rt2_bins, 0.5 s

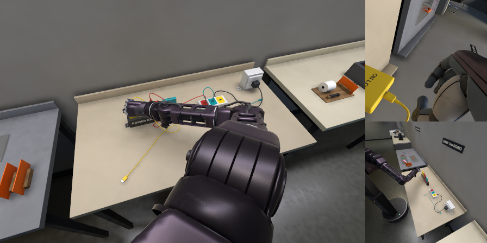R 509 -404 178, 76 -54 -36, 59 81 5, 7, tips 14 26 90, 15 53 91, 6 37 62, -9 34 55, -18 33 50. Base. Head -61 53. Camera 85 -69 718, 29 -53 -80, -88 -48 0

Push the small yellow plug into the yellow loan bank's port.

0 150 111 100 128 128 128 230 128 125 130 128 131 130 128 128 129 128 128 129 128 128 129 128 128 128 128 128
